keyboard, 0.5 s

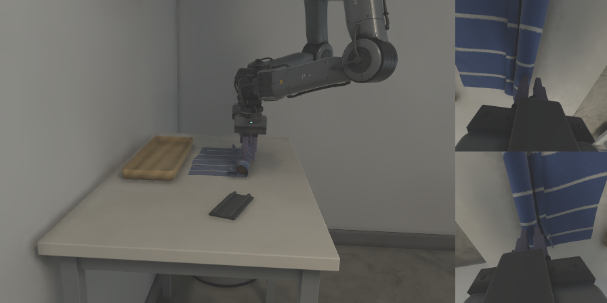R 71 316 1315, 0 100 0, -100 0 9, 14. L 75 325 1144, 0 100 -1, 100 0 -9, 14. Base. Camera 374, 1 26 96, 100 -3 0

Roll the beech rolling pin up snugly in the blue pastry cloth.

L> a32 f1 w3
